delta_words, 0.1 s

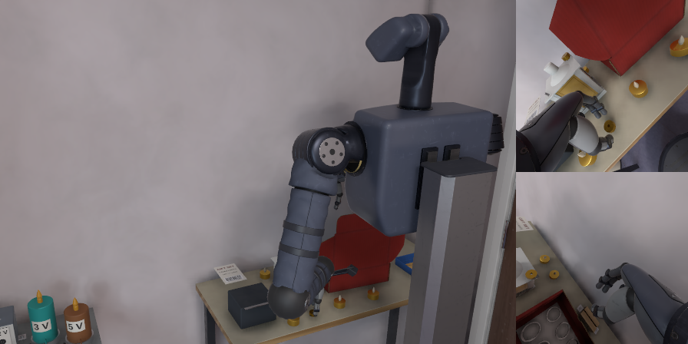R 259 681 1632, 0 100 0, -72 0 70, 29, tips 15 25 125, 24 69 126, 6 69 125, -10 40 66, -21 39 60. L 176 908 1343, 0 100 0, 19 0 -98, 39, tips 15 -20 124, 24 -73 125, 6 -75 125, -10 -40 66, -21 -39 60. Camera 1721, 0 33 95, 100 0 0

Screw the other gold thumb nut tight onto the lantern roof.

R right 0 close 1t500500500i500500500m500500500r500500500l500500500 L down 14 close 5t500498500i500501500m500503500r500500500l500500499
